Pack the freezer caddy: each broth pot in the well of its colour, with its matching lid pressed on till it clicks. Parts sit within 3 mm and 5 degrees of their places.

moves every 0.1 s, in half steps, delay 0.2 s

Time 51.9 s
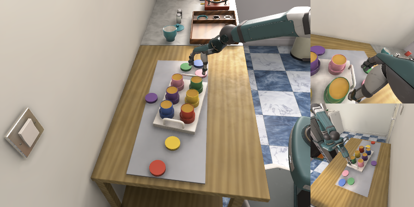C546 R534671470486598490444500583078t515501625i521593626m504593626e622588396

R515510581518476481500
R515514581518476481500
R513518580519476482500
R515526579521476484500
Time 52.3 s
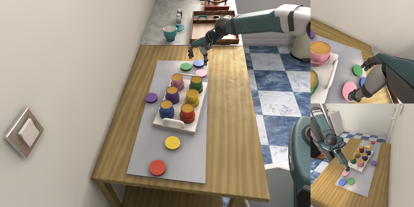C546 R537672487502600501430500572078t515501625i521593626m504593626e617593405

R515538576521478484500
R514552569518480487500
R510562556515486489500
R508554533509492495500
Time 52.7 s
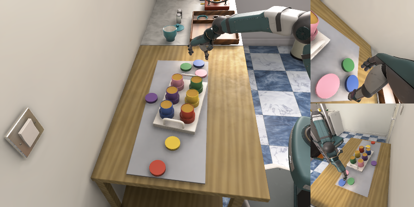C546 R540679504512598516419500559078t515501625i521593626m504593626e612599415

R504538513506496497500
R503520503
hold
R500500500
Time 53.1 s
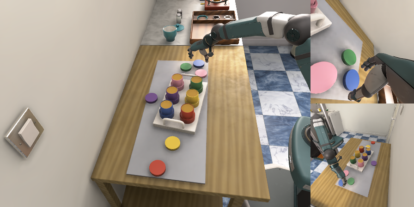C546 R541689511515596523416500554078t515501625i521593626m504593626e609604421

hold
hold
hold
R500516500
R500532500
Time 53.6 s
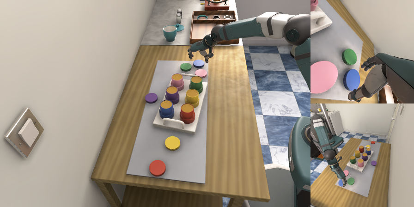C546 R541690511515596523416500554078t515501625i521593626m504593626e609604421

R500534500
R500524500
R500512500
R500504500
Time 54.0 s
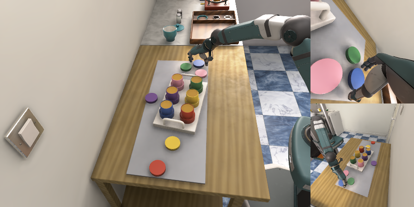C546 R541695511515596523416500554078t515501625i521593626m504593626e608606423

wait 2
Rt500511500i500489500m501489500
hold
Rt500510500i500489500m500488500
R500500500500500500500t500509500i501490500m500490500
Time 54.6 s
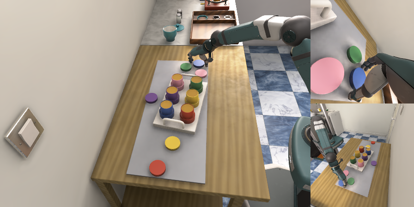C546 R541696511515596523416500554074t515503625i521591626m504591626e608606423

Rt500499500i501500500m500500499
Rt500505500i500498500m500500499
R500502500t500512499i500496499m500499499
Rt501515498i499493499m500496499
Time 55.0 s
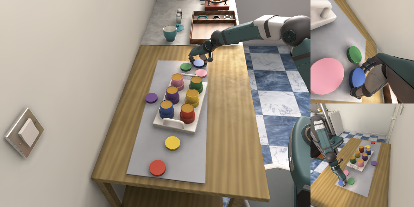C546 R541696511515596523416500554058t515508625i521582626m504581626e608606423

R500494500t501514499i500492499
R499478499t501515498i500489499m500493499
R496454493
R491432481500496500500
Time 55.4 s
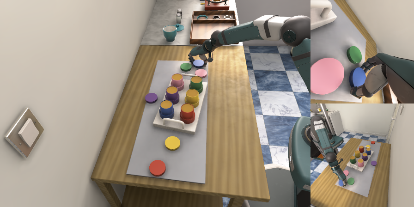C546 R541696511515596523416500554057t515511624i521583625m504582625e608606423

R482424462500494500500
R473428441500490500500
R464440425500486500500
R459456416500484500500
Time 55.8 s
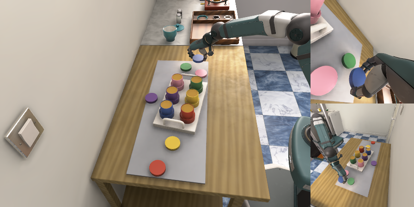C546 R539683507514596524414500552056t515511624i521582625m504581625e610601418

R456468410500484500500
R455478406499482499500
R452484403499482499500
R452490403499482501500
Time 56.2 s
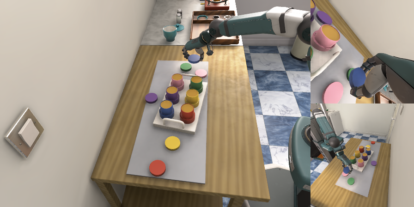C546 R531673489511596526409499542056t515511624i521582625m504581625e612595408

R452494403499482501500
R451498401500480500500
R451500401500480500500
R451500401499480499500
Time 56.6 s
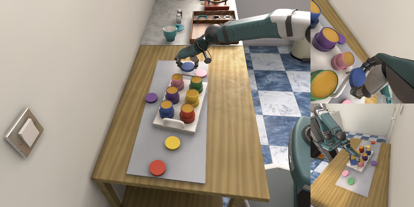C546 R521670469508596527404500529056t515511624i521582625m504581625e613592400

R451500401499480499500
R451500401499480501500
R452500400499480501500
R452498400500480500500
